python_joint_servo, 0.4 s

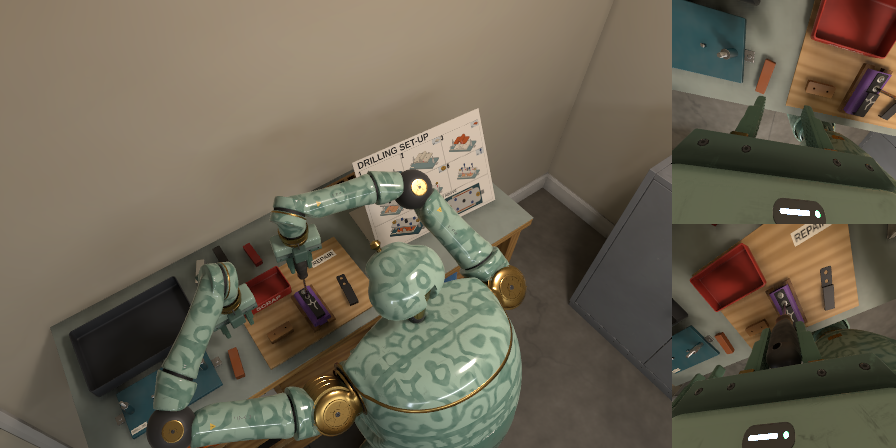R joints 143 -9 -94 69 -89 115 -126, 439 113 199, -1 1 -100, -24 -97 -1, 33. L joints 153 68 -107 121 -110 132 5, 402 315 163, 1 1 -100, -1 -100 -1, 50. Torso joints 189. Base. Camera -223 366 1269, 53 -29 -79, -55 -83 -6
right.servo_j([2.499, -0.157, -1.647, 1.207, -1.557, 2.002, -2.197])
right.gripper.move(0.033)
left.servo_j([2.676, 1.192, -1.864, 2.115, -1.916, 2.307, 0.090])
left.gripper.move(0.050)
torso.move(0.189)
base.move(0.000, 0.000, 0.000)

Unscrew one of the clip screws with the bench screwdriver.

right.servo_j([2.512, -0.160, -1.647, 1.188, -1.553, 2.019, -2.218])
right.gripper.move(0.000)
left.servo_j([2.677, 1.193, -1.863, 2.116, -1.916, 2.309, 0.090])
